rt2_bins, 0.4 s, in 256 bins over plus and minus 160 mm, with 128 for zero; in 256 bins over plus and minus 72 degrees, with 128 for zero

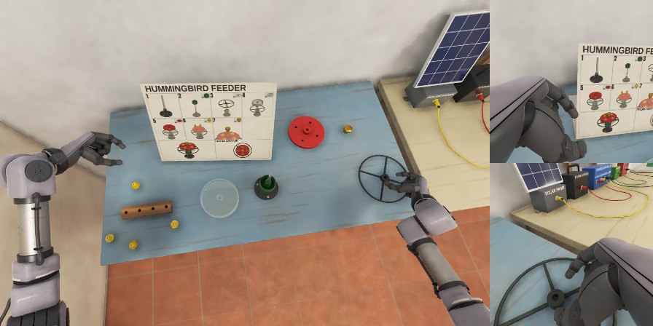R 385 -576 36, 53 29 -80, 37 -93 -9, 28, tips 15 17 124, 23 76 125, 5 44 74, -11 40 66, -27 38 59. L 537 312 226, -9 -62 -78, -99 0 11, 20, tips 15 -22 124, 23 -71 125, 5 -44 75, -11 -40 66, -27 -38 60. Base. Camera 215 -8 855, 36 -5 -93, -15 -99 0

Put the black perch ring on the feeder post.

0 138 134 111 128 128 128 200 128 131 127 128 124 127 128 128 128 128 128 127 128 128 128 128 128 128 128 128 128 202 128 128 128 128 128 128 128 128 128 128 128 128 128 128 128 128 128 128
